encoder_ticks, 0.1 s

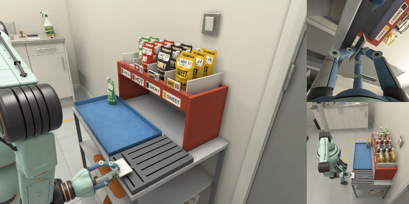R joints 78 97 102 -82 -98 -20, 253 -276 44, 100 2 -1, 1 1 100, 1, tips 0 -12 145, 5 4 145, -6 4 145. Torso joints 306. Base. Camera 57 -773 571, 52 73 -44, 82 -58 2
2940,3157,3211,1119,927,1820,1,0,-12,145,5,4,145,-6,4,145,306,0,0,2048

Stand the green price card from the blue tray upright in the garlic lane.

2943,3142,3231,1115,926,1814,11,0,6,135,-16,-9,128,14,-9,130,306,0,0,2048
